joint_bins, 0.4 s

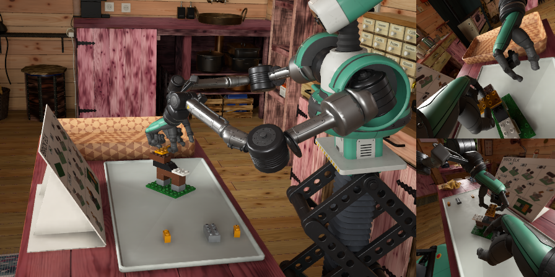R joints 57 53 -53 80 116 -75 -25, 486 -195 132, -48 38 -79, 64 77 -2, 17, tips 15 24 125, 16 70 126, 6 43 74, -10 40 66, -21 39 60. L joints 67 13 -63 80 53 -64 15, 558 -93 129, -7 -8 -99, -73 68 -1, 16, tips 17 -25 107, 17 -67 108, 6 -45 63, -10 -42 56, -22 -42 51. Torso joints 246. Base. Camera 556 1507 711, -8 -95 -32, -100 7 4

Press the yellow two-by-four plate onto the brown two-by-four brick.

128 128 128 128 128 128 128 47 128 128 128 128 128 128 128 128 128 128 128 128 128 128 128 128 120 126 120 122 131 133 2 128 128 128 128 128 128 128 128 128 128 128 128 128 128 128 128 128 128 128
